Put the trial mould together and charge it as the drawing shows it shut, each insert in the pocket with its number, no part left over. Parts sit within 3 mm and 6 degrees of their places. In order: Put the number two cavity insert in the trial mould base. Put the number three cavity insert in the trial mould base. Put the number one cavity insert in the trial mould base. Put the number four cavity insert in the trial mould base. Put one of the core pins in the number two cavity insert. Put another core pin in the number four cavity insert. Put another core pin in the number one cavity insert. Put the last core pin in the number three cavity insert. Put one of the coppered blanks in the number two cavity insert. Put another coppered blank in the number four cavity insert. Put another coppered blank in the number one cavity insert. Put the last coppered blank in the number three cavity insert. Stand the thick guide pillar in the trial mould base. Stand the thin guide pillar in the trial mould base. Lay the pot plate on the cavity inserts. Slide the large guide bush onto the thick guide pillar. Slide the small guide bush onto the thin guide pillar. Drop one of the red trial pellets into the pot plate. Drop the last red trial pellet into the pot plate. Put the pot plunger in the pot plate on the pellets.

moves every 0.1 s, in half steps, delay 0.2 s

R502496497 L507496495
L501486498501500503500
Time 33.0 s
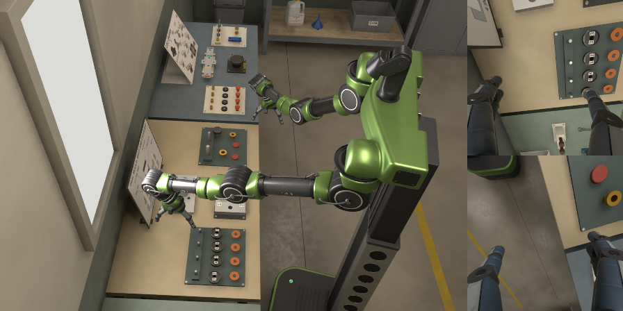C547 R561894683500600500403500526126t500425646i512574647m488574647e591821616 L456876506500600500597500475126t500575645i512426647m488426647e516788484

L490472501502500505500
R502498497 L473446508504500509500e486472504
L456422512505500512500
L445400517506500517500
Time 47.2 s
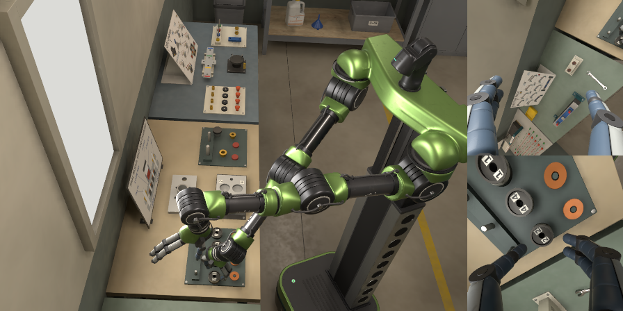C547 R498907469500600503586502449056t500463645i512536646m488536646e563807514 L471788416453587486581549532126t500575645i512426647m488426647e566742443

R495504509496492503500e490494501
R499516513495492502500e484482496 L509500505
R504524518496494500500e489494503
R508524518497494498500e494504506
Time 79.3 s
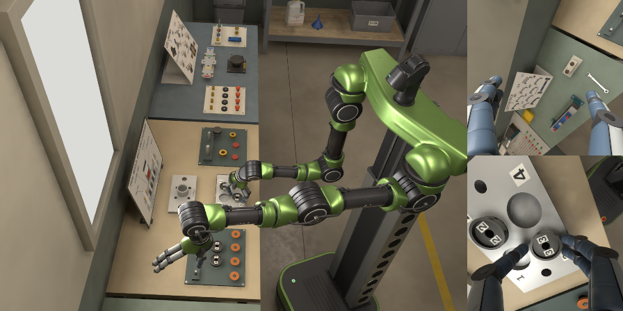C547 R521918572501600500589499455051t500465646i512533647m488533646e622865574 L471803416453587486581549532126t500575645i512426647m488426647e566758443

R492468470500502500500t500499500
R482472442500506500500
R472476415500510500500
R463482394500512500500
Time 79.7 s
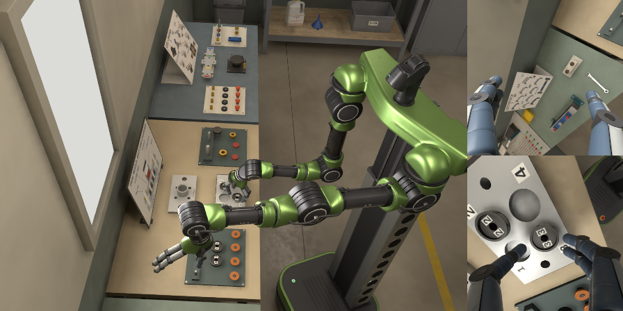C547 R519913568501600500589499454057t500462646i512536647m488536646e619865574 L471803417453587486581549532126t500575645i512426647m488426647e566758443

R460486383500514500500
R460488379499514502500
R462490380499514502500
R462494380499514502500
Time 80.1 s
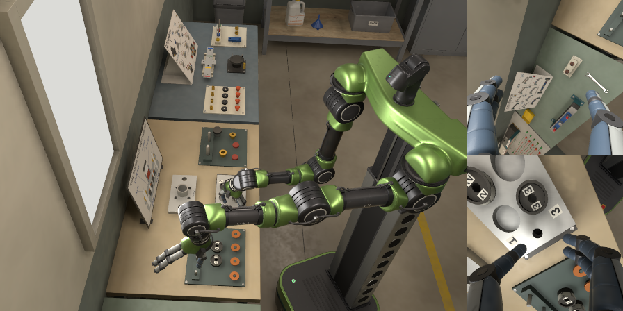C547 R513911552501600501585499448057t500462646i512536647m488536646e611865572 L471803416453587486581549532126t500575645i512426647m488426647e566758443

R462498380499514502500
R460502379500514500500
R461504382500514500500
R463506387499514502500
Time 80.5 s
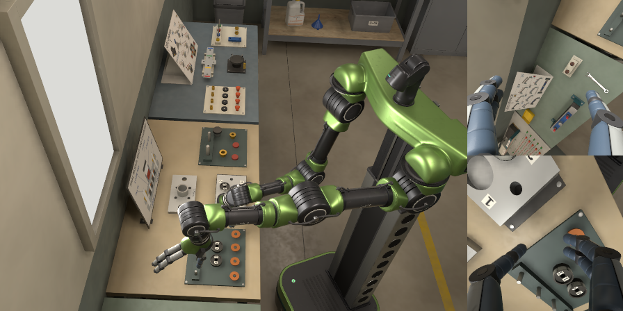C547 R506910529500600501580500440057t500462646i512536647m488536646e595862561 L471803416453587486581549532126t500575645i512426647m488426647e566758443

R467506399497512501500
R475508422497508501500
R484508447499506502500
R492510470
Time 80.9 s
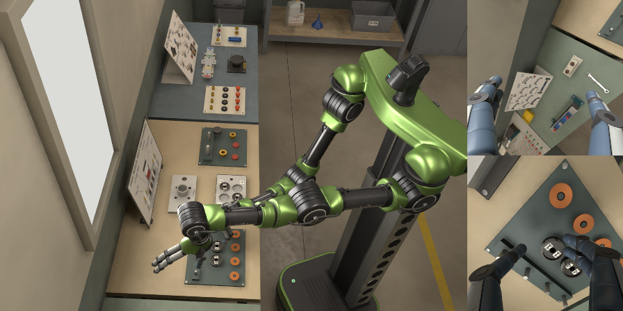C547 R500912511500600500576500434057t500462646i512536647m488536646e584856550 L471803416453587486581549532126t500575645i512426647m488426647e566758443

R496510486
hold
R502504501498500499500
R502500501
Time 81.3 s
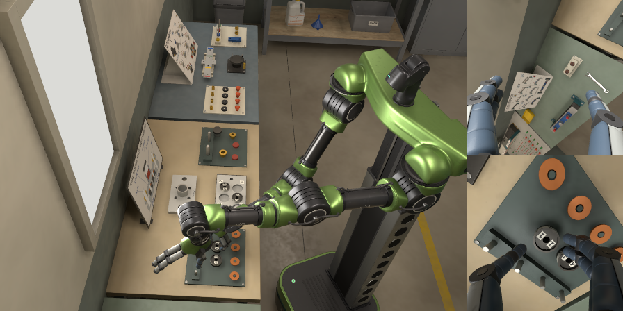C547 R498913507500600500575501433057t500462646i512536647m488536646e581855547 L471803416453587486581549532126t500575645i512426647m488426647e566758443

hold
hold
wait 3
R503510502
R504520500
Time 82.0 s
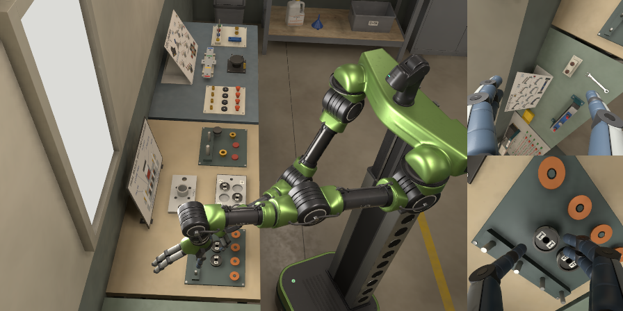C547 R498914507500600500575500433057t500462646i512536647m488536646e581855547 L471803416453587486581549532126t500575645i512426647m488426647e566758443

R504526500
R502522501
R502518501
R502512501
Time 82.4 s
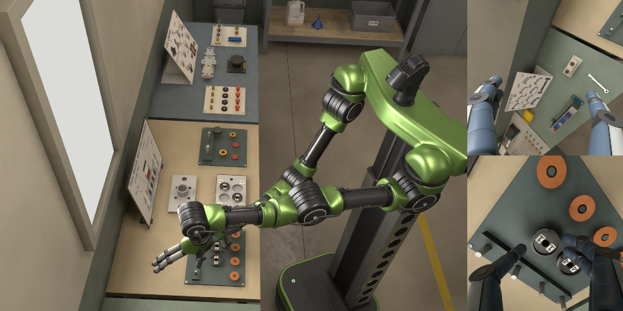C547 R498918507500600500575500433057t500462646i512536647m488536646e581854547 L471803416453587486581549532126t500575645i512426647m488426647e566758443

hold
hold
hold
Rt500504500i500496500m500496500
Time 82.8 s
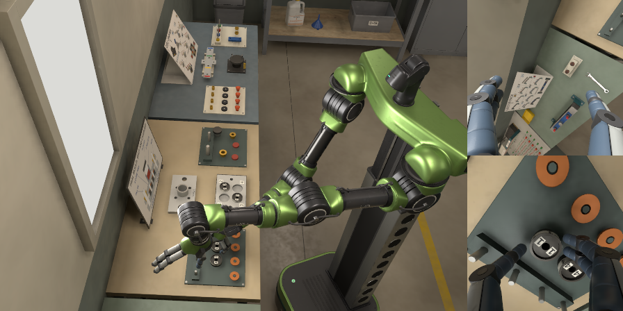C547 R498919507500600500574500433057t500462646i512536647m488536646e581854547 L471803416453587486581549532126t500575645i512426647m488426647e566758443

Rt500505500i500495500m500495500
Rt500505500i500495500
Rt500505500i500495500m500495500
Rt500505500i500495500m500495500
Rt500505500i500495500m500495500
Rt500505499i500497499m500497499
Rt500514496i500490498m500490498
Rt500523492i500483495m500483495
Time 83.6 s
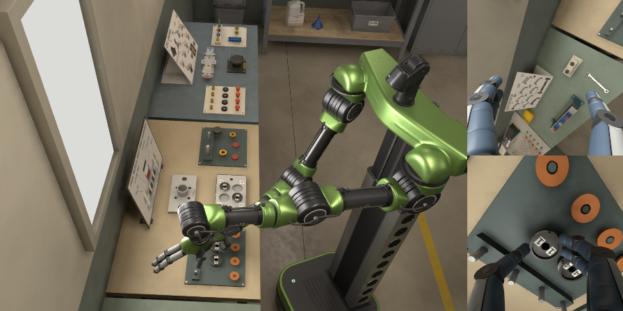C547 R498919506500600500575500433044t500469646i512530647m488530647e581854547 L471803416453587486581549532126t500575645i512426647m488426647e566758443

Rt500525491i500481495m500481495
Ri500479494m500479494
hold
hold
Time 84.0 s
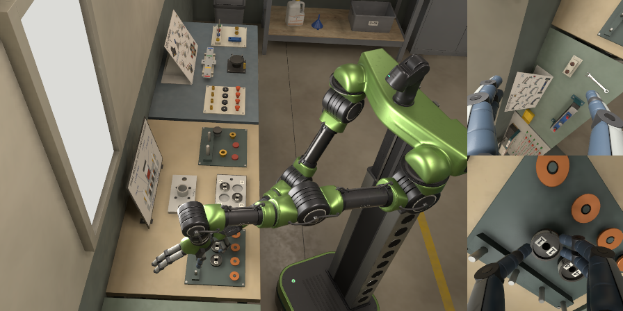C547 R498919507500600500575500433041t500471645i512529646m488530646e581854547 L471803416453587486581549532126t500575645i512426647m488426647e566758443

R502490501
R503480504
R504466518
R506458538500498500500
R509458574500496500500
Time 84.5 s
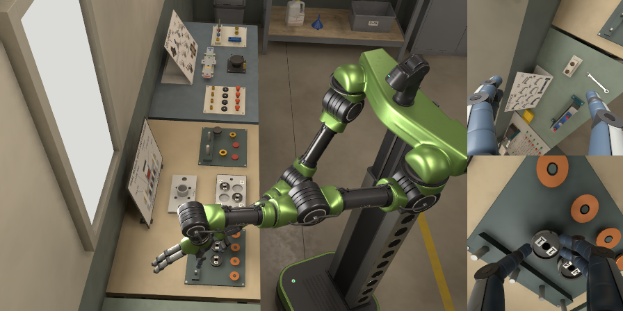C547 R498917507500600500575500433041t500471645i512529646m488529646e581855547 L471803416453587486581549532126t500575645i512426647m488426647e566758443

R513462604500494500500
R517470629500494500500
R517478636500494500500
R517486641500494500500
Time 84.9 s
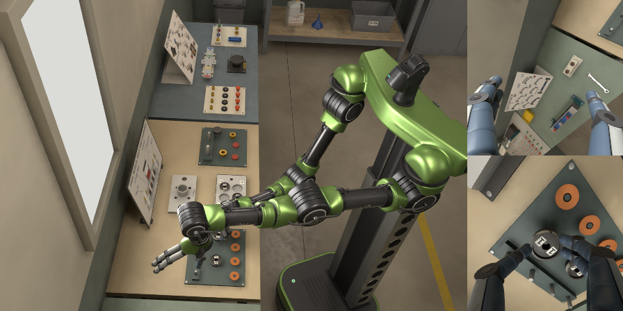C547 R500911522500600499576499436041t500471645i512529646m488529646e588859556 L471803416453587486581549532126t500575645i512426647m488426647e566757443

R516490638500492500500
R518496639500492500500
R516500638500492500500
R517504636500494500500
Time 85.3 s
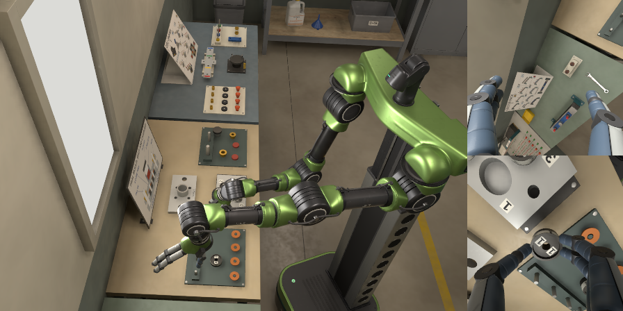C547 R502909543500600499579499438041t500471645i512529646m488529646e595862564 L471803416453587486581549532126t500575645i512426647m488426647e566758443

R516506626500494500500
R514510602
R510512572502496501500
R507512541
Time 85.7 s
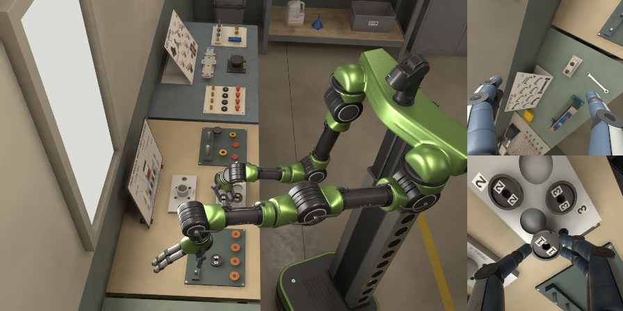C547 R504911565501600498581498442041t500471645i512529646m488529646e603864571 L471803416453587486581549532126t500575645i512426647m488426647e566758443

R505512519
hold
hold
hold
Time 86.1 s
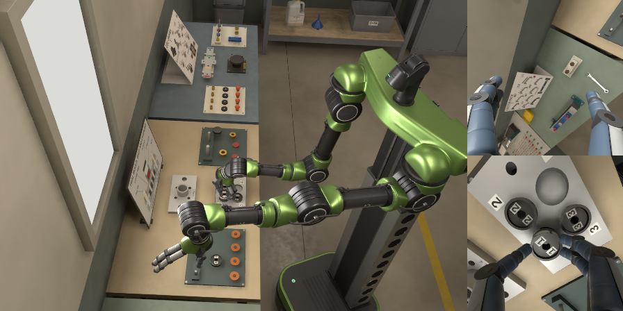C547 R505914573501600499582499443041t500471645i512529646m488529646e606865572 L471803416453587486581549532126t500575645i512426647m488426647e566758443

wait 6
R500500500498500499500
R500500500496500500500
R500502500
hold
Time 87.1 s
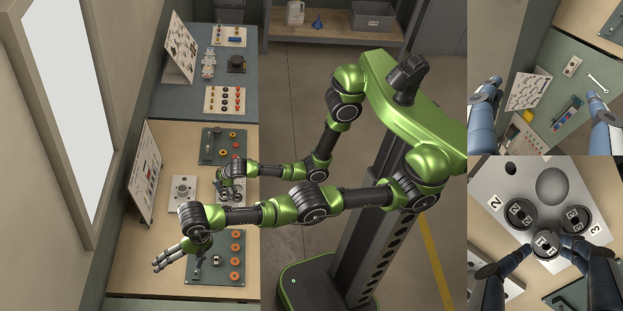C547 R505914573501600499582499443041t500471645i512529646m488529646e606865572 L471803416453587486581549532126t500575645i512426647m488426647e566758443

R503502499498504499500
R503502499498512499500
R502500501500522500500
R502500501500530500500
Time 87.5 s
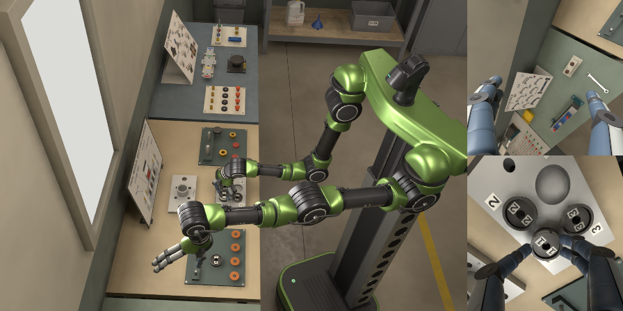C547 R505915573501600497582497442041t500471645i512529646m488529646e605865572 L471803417453587486581549532126t500575645i512426647m488426647e566758443

R502500501500536500500
R503500499500536500500
R503500499500534500500
R503500499502530501500
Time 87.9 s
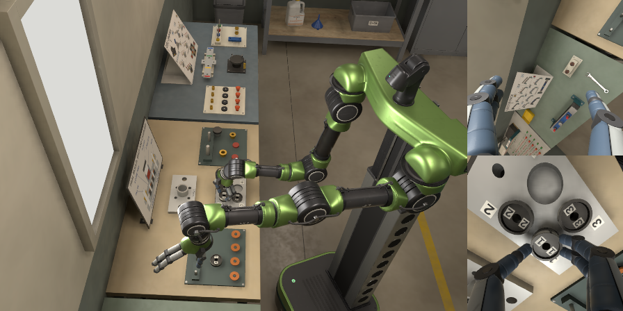C547 R505915573501600496570497428041t500471645i512529646m488529646e603864572 L471803416453587486581549532126t500575645i512426647m488426647e566758443

R503502499500522500500
R504506500500516500500t500522493
R502508501
R502510501
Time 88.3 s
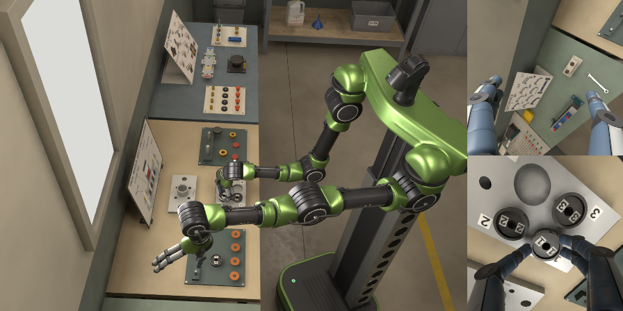C547 R505916573500600496557497418041t500471644i512529647m488529646e601864571 L471803416453587486581549532126t500575645i512426647m488426647e566758443

hold
R500496500
hold
hold
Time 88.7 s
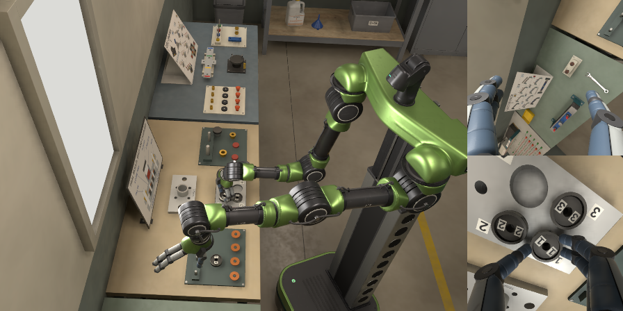C547 R505917573499600496555497416041t500471645i512529647m488529646e601864571 L471803417453587486581549532126t500575645i512426647m488426647e566758443

hold
hold
hold
R501496498500490500500
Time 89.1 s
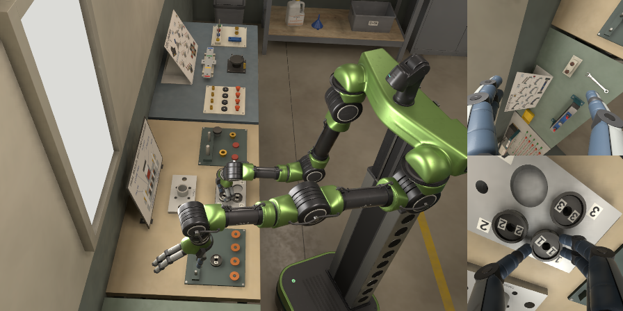C547 R505916573500600496555497416041t500471645i512529647m488529646e601864571 L471803416453587486581549532126t500575645i512426647m488426647e566758443

R501494498500478500500
R501490498500466500500i500478493
R501488498500460500500
R502486501500460500500
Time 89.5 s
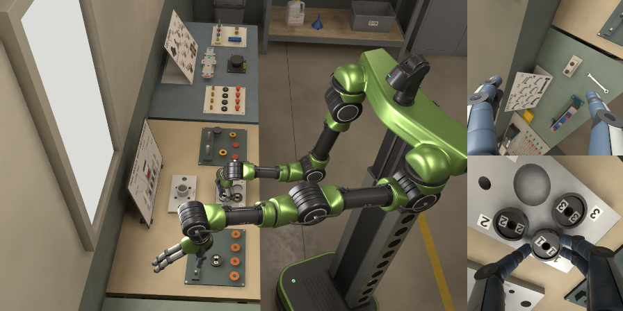C547 R505916573500600496563497422041t500471645i512529647m488529646e602864572 L471803417453587486581549532126t500575645i512426647m488426647e566758443

R502486501500462500500
R503490499500470500500
R503490499500478500500
hold
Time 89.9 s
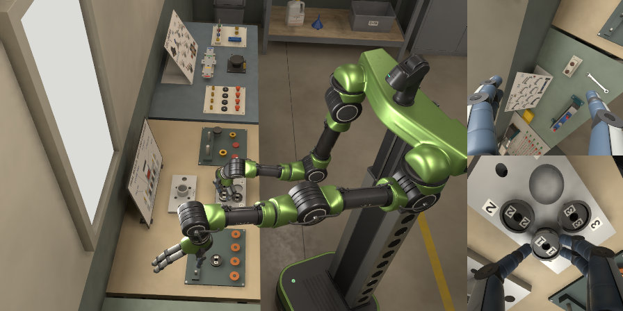C547 R505914573501600496579497438041t500471645i512529646m488529646e604865572 L471803416453587486581549532126t500575645i512426647m488426647e566758443

R502496501499494502500
hold
hold
R503496499
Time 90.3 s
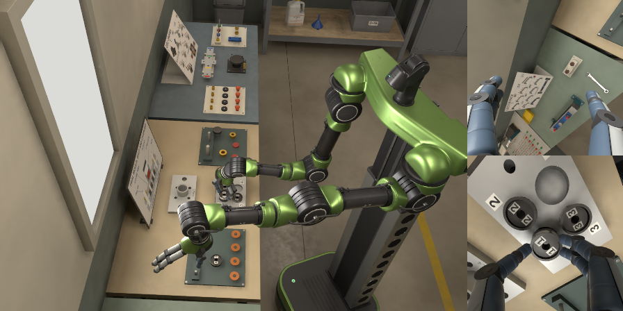C547 R505914573501600496582497443041t500471645i512529646m488529646e605865572 L471803416453587486581549532126t500575645i512426647m488426647e566758443

hold
hold
hold
R504496497
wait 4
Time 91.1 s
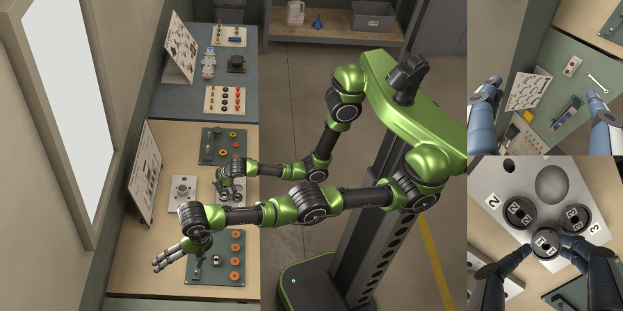C547 R505914572501600496582497443041t500471645i512529646m488529646e605865572 L471803417453587486581549532126t500575645i512426647m488426647e566758443

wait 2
R502498501503500499500
R502500501504500497500
R500502500505502496500
R500504500504508497500
R502504501503516499500
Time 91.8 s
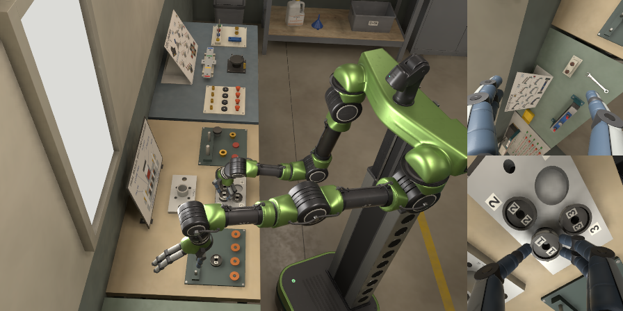C547 R505914573502600498582497443041t500471645i512529646m488529646e605865572 L471803417453587486581549532126t500575645i512426647m488426647e566758443

R503502499502526501500
R503500499500534500500
R503500499500538500500
R503500499500536500500
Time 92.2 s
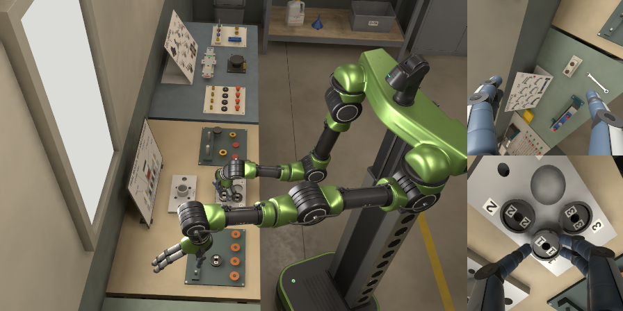C547 R505915573503600499575497434041t500471645i512529646m488529646e603864572 L471803417453587486581549532126t500575645i512426647m488426647e566758443

R502500501502532501500
R502502501500526500500
R503504499500518500500
R503504499500512500500
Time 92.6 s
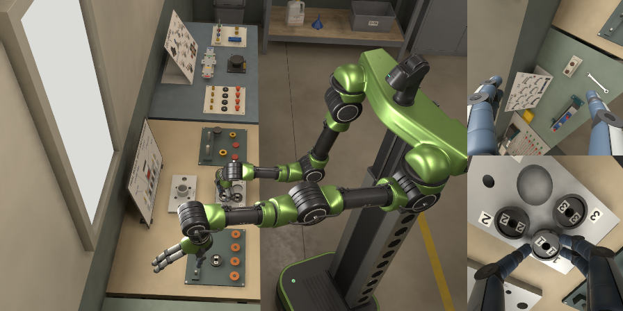C547 R505916573502600498560497420041t500471645i512529646m488529646e601864571 L471803416453587486581549532126t500575645i512426647m488426647e566758443

R503506499
hold
hold
hold
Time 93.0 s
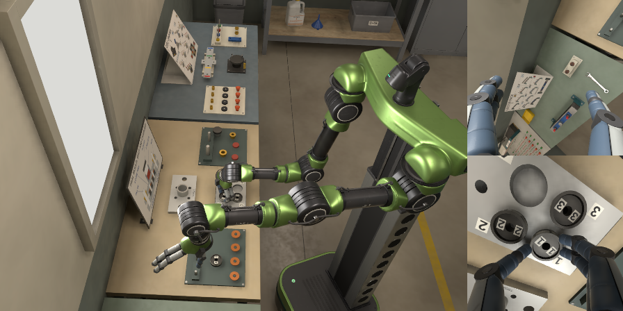C547 R505917573502600498555497416041t500471645i512529646m488529646e600864571 L471803416453587486581549532126t500575645i512426647m488426647e566758443

hold
R503498499t500511497i500489497m500489497
Rt500499500i500499500m500499500
Rt500499500i500502500m500502500
Rt500498500i500503500m500503500
R502498501t500498500i500503500m500504500
hold
